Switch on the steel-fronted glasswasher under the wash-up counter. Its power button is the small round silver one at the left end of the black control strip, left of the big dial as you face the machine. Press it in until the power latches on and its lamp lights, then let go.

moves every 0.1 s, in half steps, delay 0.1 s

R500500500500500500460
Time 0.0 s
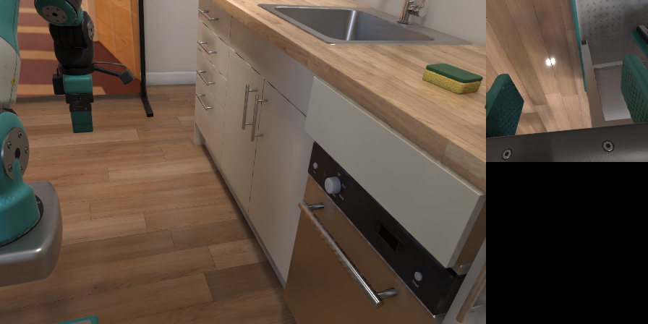C530 R419602455500600500533500406094e421492404

R518502504502500496460
R545508508503500493460
R572512511504500486460
R593514514506500483460
R604518517507500481474
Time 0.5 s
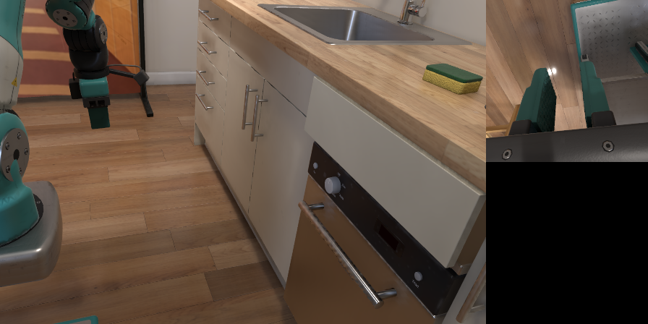C530 R431604457507600502533500406016e424493406

R609518517507500481500
R606516518507500481500
R608516519507500479500
R611518518507500479500
R606516518507500479500
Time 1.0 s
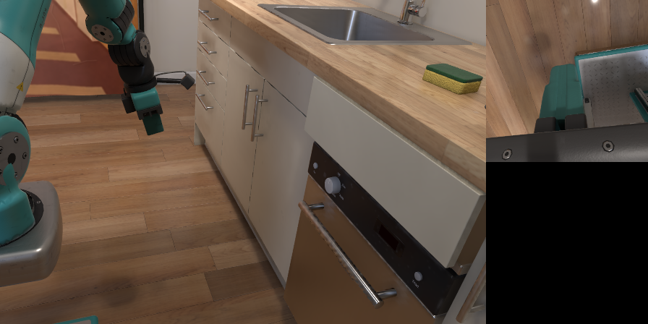C530 R461609462525596509533500406000e433498411

R608516519507500479500
R606514518507500481500
R606514518507500481500
R605514520507500479500
R605514520507500479500
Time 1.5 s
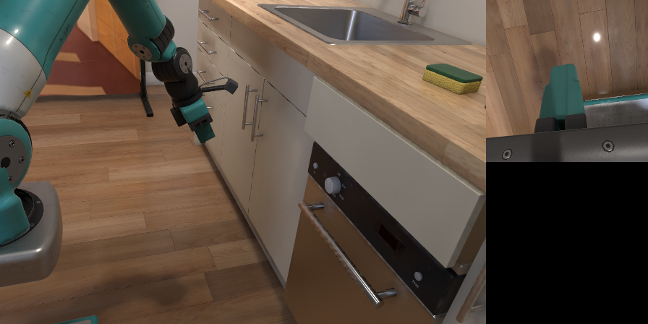C530 R490613467542590515533500406000e445507417

R607514521507500479500
R609514522507500479500
R607514521507500479500
R607512521507500479500
R604512522507500481500
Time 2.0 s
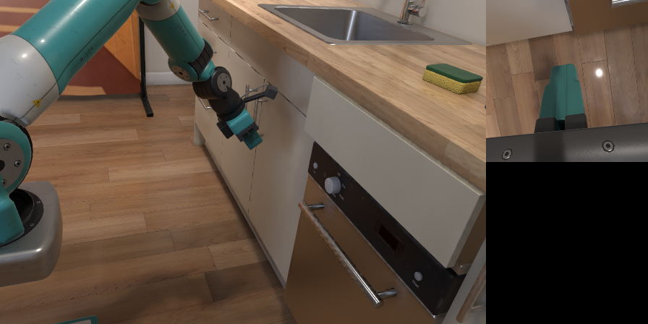C530 R520617473558579520533499406000e458519421

R593510519508500484500
R570508515506500487500
R541504510504500491500
hold
hold
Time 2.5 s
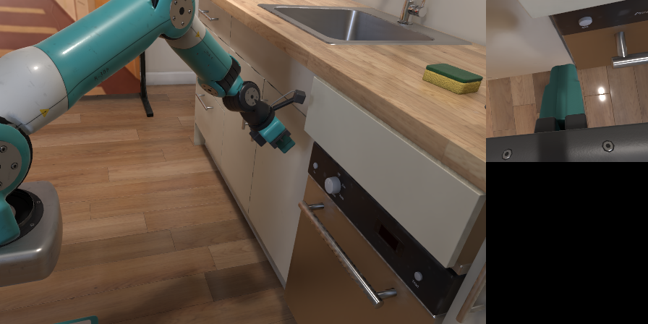C530 R539619477567571523533500406000e468532423

hold
R502502501
R510514498
R517528492
R523538489
R527542490
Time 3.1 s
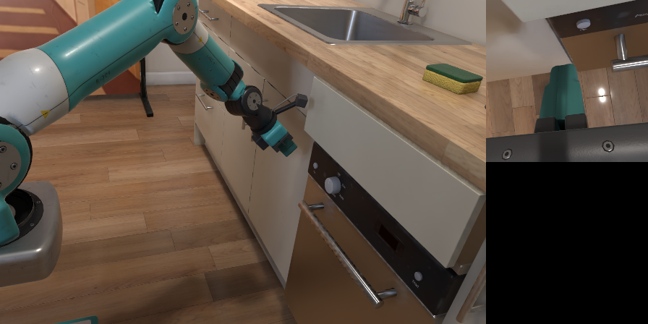C530 R541622476567571523533500406000e469534423

R531546490
R533540491
R532532497
R528520502
R522508504
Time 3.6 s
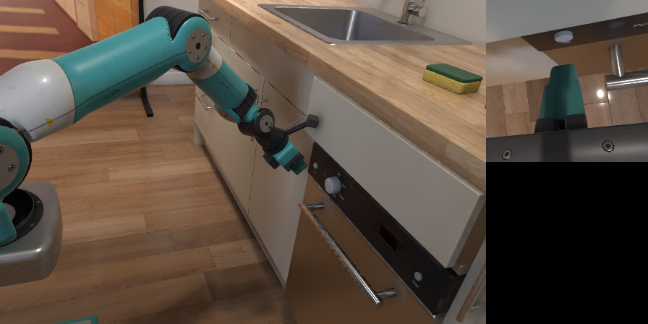C530 R549633474567571523533500406000e476545422

R520502505
R515500505
R512500503
R507498503
R505500503
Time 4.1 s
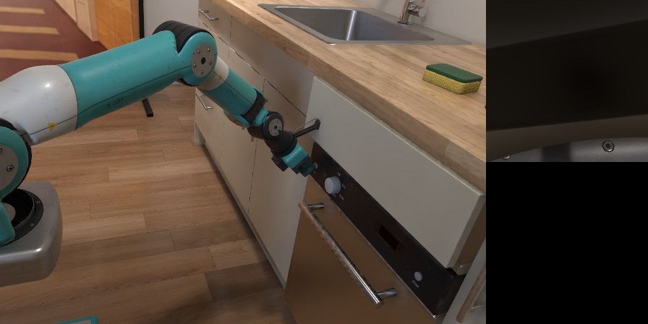C530 R554634475567571523533500406000e478550422

hold
hold
R489500495
R472498489500500500540
R454492485497500507540
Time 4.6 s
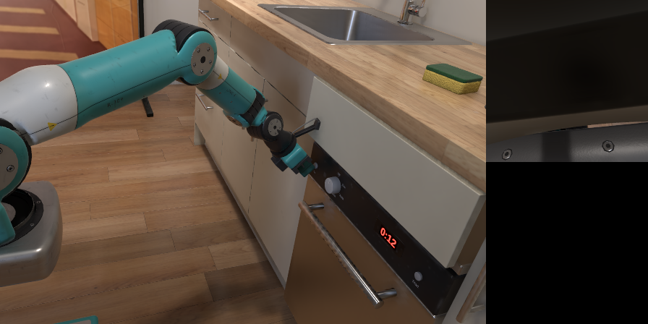C530 R553634474567571523533500406000e478549422

R440484481495500515540
R437470480493500519540
R441460479493500521540
R452458485493500519526
R466466489493500515500
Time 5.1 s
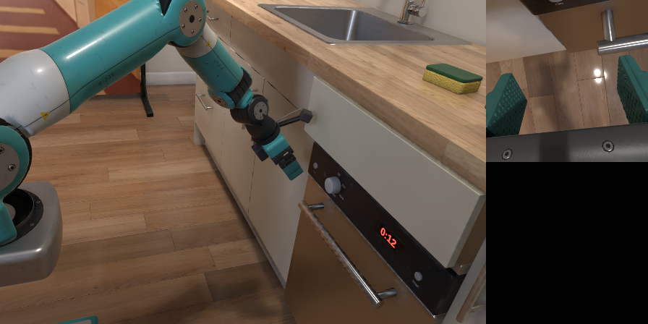C530 R538627469556581520533500406093e472534420

R481480493
R493494497498500504500
hold
hold
hold
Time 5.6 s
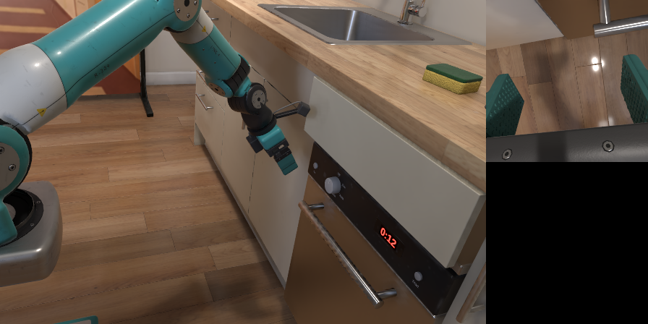C530 R534624468551584518533500406094e471527419

hold
hold
hold
hold
hold
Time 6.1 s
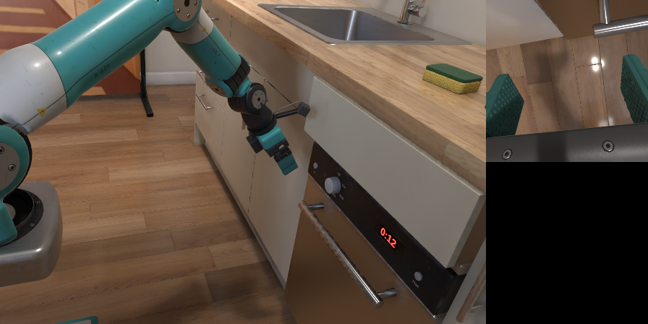C530 R534624468551584518533500406094e471528419

hold
hold
hold
hold
hold
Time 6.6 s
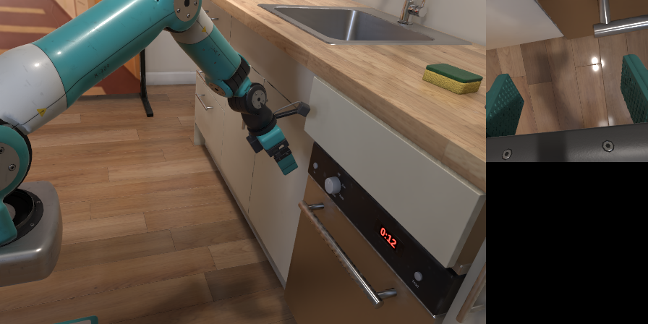C530 R534624468551584518533500406094e471528419

hold
